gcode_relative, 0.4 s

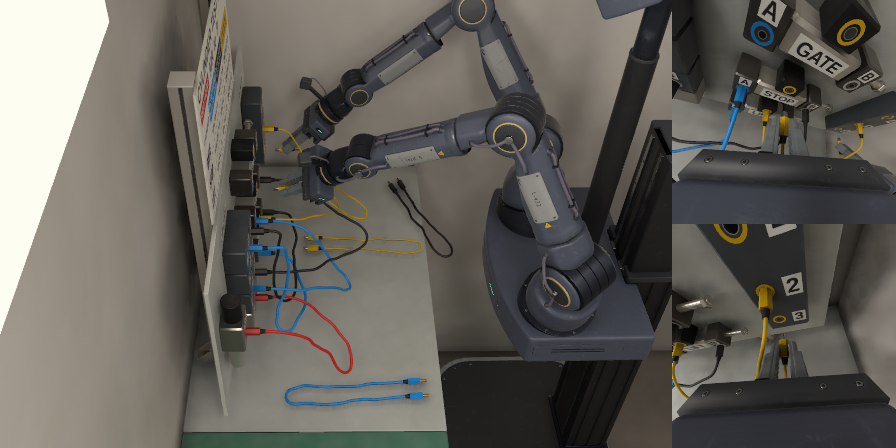R 634 -286 195, 73 10 -68, -3 -98 -17, 13. L 631 -55 271, 72 -29 -63, 1 -90 43, 12. Base. Camera 554 1254 1466, -2 -71 -71, -100 2 0

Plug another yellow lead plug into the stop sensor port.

T1 G91 G1 X9.4 Y2.1 Z-1.8 A0.9 B-0.7 C0.2 S0.4
T2 G91 G1 X16.8 Y0.7 Z0.0 A0.5 B-1.1 C-0.6 S0.0
